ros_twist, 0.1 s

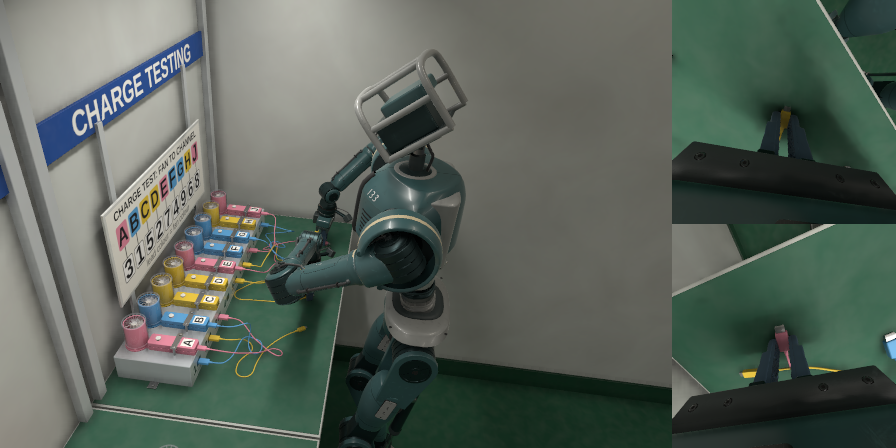R 291 -440 15, 5 -2 -100, 9 100 -1, 15. L 292 -126 12, 0 0 -100, -57 82 0, 12. Base. Camera 111 1105 1068, 8 -84 -53, -99 -13 6

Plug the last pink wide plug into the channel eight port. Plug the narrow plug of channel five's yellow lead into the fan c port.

right_twist: {linear: {x: 0.000, y: 0.000, z: 0.005}, angular: {x: 0.00, y: 0.00, z: -0.04}}
right_gripper: {position: 0.000}
left_twist: {linear: {x: 0.001, y: -0.001, z: 0.008}, angular: {x: 0.00, y: 0.00, z: 0.00}}
left_gripper: {position: 0.000}
cmd_vel: {linear: {x: 0.000, y: 0.000}, angular: {z: 0.00}}
